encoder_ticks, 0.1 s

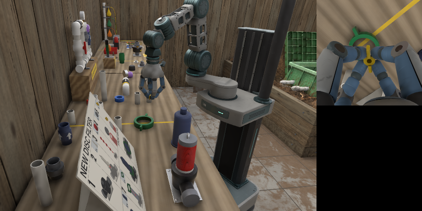R joints 69 -74 5 119 0 56 -63, 433 -130 150, 0 0 -100, 38 92 0, 15, tips 0 -17 157, 17 0 157, 0 17 157, -17 0 157. Torso joints 574. Base. Camera 989 677 558, -54 -73 -43, -81 58 4
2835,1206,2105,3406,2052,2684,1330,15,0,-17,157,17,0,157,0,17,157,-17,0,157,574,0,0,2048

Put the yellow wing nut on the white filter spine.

2748,1187,2112,3356,2049,2725,1315,1,0,-11,154,6,0,152,0,6,152,-6,0,152,574,0,0,2048
